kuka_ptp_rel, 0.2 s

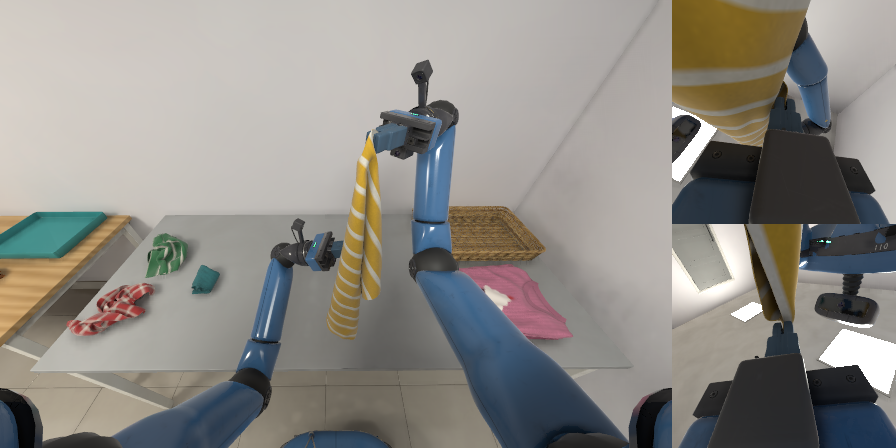R joints 0 62 87 134 -108 158, 454 -62 1513, -72 69 8, -69 -72 0, 2. L joints -9 19 98 114 -84 117, 477 -51 1247, -22 -89 40, 97 -24 -1, 2. Torso joints 717. Base. Head 0 42. Camera 114 0 1650, 74 0 -67, 0 -100 0

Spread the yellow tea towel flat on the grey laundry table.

R: PTP_REL {A1 1.18, A2 -0.37, A3 0.86, A4 -1.29, A5 0.29, A6 0.04}
R: GRIP(0.4)
L: PTP_REL {A1 2.01, A2 0.35, A3 1.44, A4 -1.13, A5 -0.92, A6 2.14}
L: GRIP(0.0)
